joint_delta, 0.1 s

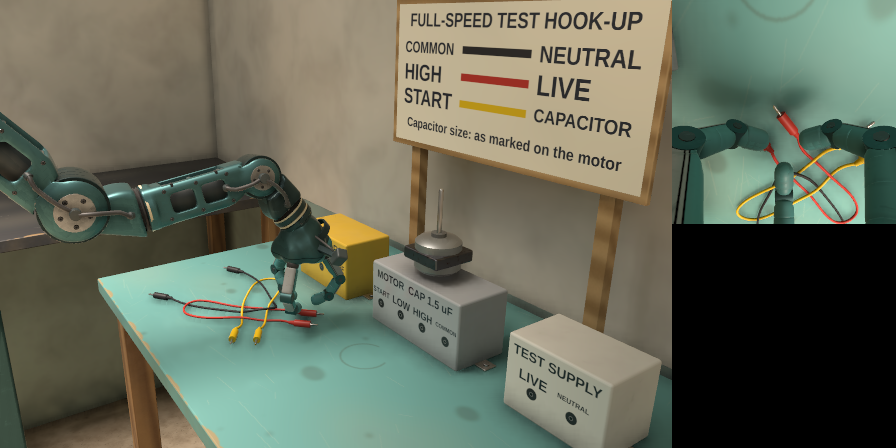R joints -83 34 66 -8 -61 -164, 150 547 876, -4 0 -100, -34 -94 1, 32, tips 0 -24 136, 21 12 137, -21 12 137. Torso joints 726. Base. Camera 978 85 1341, -80 51 -32, 54 84 0

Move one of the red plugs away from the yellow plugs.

R497501485498519468501t500500500i499499500m501499500 B500500500
